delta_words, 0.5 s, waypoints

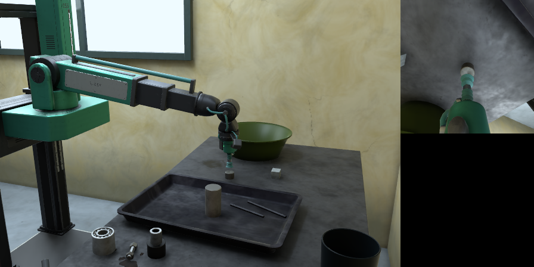R 97 467 1216, 4 100 -1, -90 3 -44, 40. Camera 508, 0 28 96, 100 0 0

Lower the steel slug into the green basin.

R down 20 tipleft 2 close 40
